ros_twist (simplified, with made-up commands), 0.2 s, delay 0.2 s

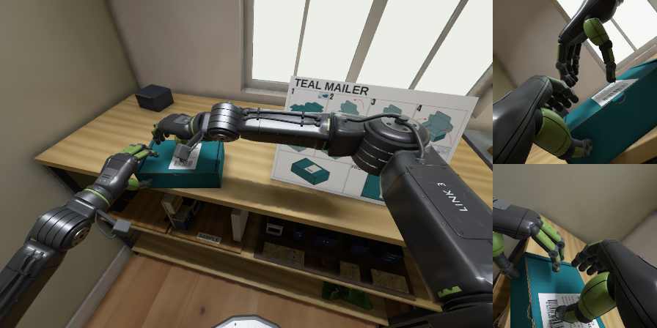R 526 190 978, 23 39 -89, 46 77 45, 66, tips 16 5 125, 21 85 125, 4 85 125, -13 86 122, -28 88 109. L 495 248 936, 73 -24 -64, -60 21 -77, 61, tips 15 -8 124, 21 -84 125, 4 -84 125, -12 -85 122, -27 -87 109. Base. Camera 105 -1 1320, 72 -3 -70, -4 -100 0

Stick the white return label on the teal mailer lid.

right_twist: {linear: {x: 0.032, y: -0.149, z: 0.130}, angular: {x: 0.00, y: 0.00, z: 0.00}}
right_gripper: {position: 0.096}
right_thumb: {thumb_x: -0.004, thumb_y: 0.005, thumb_z: -0.002}
right_index: {index_x: 0.000, index_y: 0.013, index_z: -0.009}
right_middle: {middle_x: 0.000, middle_y: 0.000, middle_z: 0.000}
right_ring: {ring_x: 0.000, ring_y: 0.000, ring_z: 0.000}
right_little: {little_x: 0.000, little_y: 0.000, little_z: 0.000}
left_twist: {linear: {x: 0.053, y: -0.006, z: 0.007}, angular: {x: 0.00, y: 0.00, z: 0.00}}
left_gripper: {position: 0.069}
left_thumb: {thumb_x: -0.003, thumb_y: 0.029, thumb_z: 0.002}
left_index: {index_x: 0.000, index_y: -0.037, index_z: 0.000}
left_middle: {middle_x: 0.000, middle_y: -0.033, middle_z: 0.001}
left_ring: {ring_x: 0.000, ring_y: -0.034, ring_z: 0.000}
left_little: {little_x: 0.002, little_y: -0.016, little_z: -0.005}
cmd_vel: {linear: {x: 0.000, y: 0.000}, angular: {z: 0.00}}
